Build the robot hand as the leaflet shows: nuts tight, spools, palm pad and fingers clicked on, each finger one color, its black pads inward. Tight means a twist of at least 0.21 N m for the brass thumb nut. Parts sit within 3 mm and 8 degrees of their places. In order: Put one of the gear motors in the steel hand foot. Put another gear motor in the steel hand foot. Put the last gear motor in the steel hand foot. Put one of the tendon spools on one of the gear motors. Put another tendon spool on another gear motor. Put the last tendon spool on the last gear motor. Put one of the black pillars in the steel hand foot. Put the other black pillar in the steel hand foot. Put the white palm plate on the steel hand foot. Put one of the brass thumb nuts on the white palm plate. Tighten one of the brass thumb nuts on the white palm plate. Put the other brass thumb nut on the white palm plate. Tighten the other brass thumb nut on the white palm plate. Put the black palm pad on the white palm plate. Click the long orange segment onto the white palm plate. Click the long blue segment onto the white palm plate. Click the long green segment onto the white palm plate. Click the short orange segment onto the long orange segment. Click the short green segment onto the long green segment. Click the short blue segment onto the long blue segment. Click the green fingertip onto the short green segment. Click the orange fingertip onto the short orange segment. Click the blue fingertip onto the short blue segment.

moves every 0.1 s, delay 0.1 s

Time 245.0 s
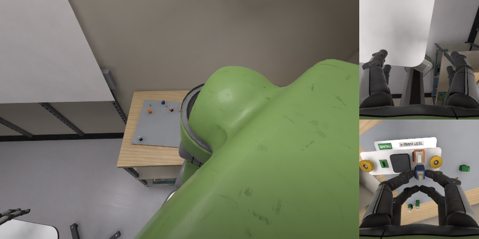C555 R559661370500600500410500544020t518483647i518519647m482507643r482493643e528622304 L353646232500600500504500600126t518574647i518426647m482426647r482574647e423609210 E444555

R501474500t500494500i500505500m500508501r500492501
R506487507501500500500t500489499i500510499m500516502r500484502
R511506517503500499500t500486500i500514500m500521503r500479503
R521516535505500498500t500490500i500510500m500517502r500483502
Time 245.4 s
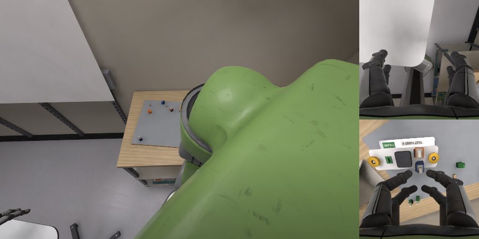C555 R560656373500600501410500544036t518475647i518526646m482518645r482482645e530620308 L353646232500600500504500600126t518574647i518426647m482426647r482574647e423609210 E444555

R530517550507500496500i500505500m500511501r500489501
R535517559509500495500i500501500
R536517561511500495500
R536515559511500495500
